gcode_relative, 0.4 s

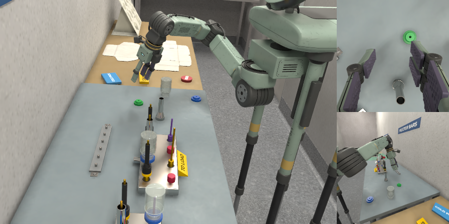R 629 -196 163, 23 -30 -93, -80 -60 0, 53. Base. Camera 883 1099 715, -25 -85 -47, -97 24 7

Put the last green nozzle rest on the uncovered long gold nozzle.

G91 G1 X-8.3 Y-61.1 Z-56.3 A1.1 B0.7 C-3.5 S53.0
